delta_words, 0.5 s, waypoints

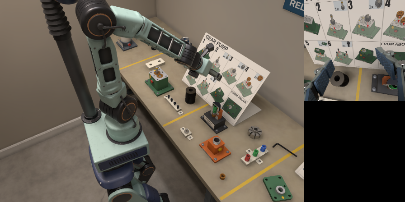R 212 708 867, 45 74 51, 76 -1 -66, 92. Base. Camera 1805, -5 71 71, 100 6 0

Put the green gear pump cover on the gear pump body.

R right 160 up 30 near 123 tipaway 5 cw 48 tipright 6 B500500500
